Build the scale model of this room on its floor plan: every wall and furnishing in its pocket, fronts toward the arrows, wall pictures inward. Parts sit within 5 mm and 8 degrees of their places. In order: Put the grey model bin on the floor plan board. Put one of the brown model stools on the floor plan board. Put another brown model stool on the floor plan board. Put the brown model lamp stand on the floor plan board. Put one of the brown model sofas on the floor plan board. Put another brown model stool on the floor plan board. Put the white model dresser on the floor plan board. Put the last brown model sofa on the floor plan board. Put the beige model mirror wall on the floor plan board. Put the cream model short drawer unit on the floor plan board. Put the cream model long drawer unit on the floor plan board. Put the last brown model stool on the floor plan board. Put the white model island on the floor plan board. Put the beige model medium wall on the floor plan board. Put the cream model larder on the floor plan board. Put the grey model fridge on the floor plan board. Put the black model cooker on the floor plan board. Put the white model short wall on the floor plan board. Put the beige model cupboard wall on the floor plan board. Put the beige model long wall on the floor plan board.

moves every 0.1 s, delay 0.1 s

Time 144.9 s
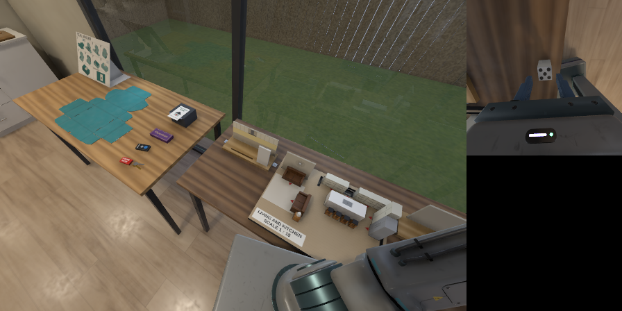C551 R656674234499600499454499411049e611547268

hold
hold
hold
hold
R500508500
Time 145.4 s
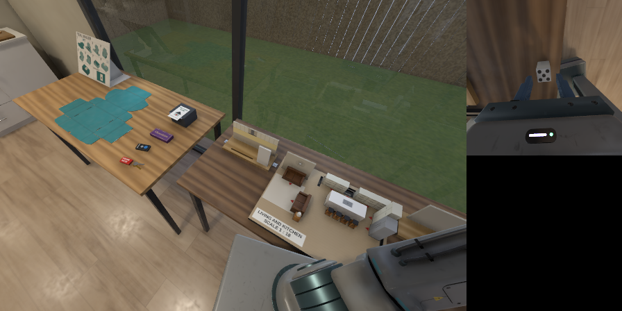C551 R656675234499600499454499411049e612548268

R500516500
R500523500e513513497
R500524500e514515496
R500522501e512513496
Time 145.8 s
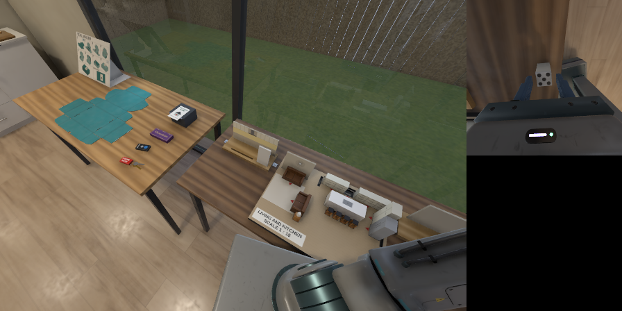C551 R656682234499600499454499411049e617553267

R500517500500499499500e509510496
R500511500
R500505500
R500502500
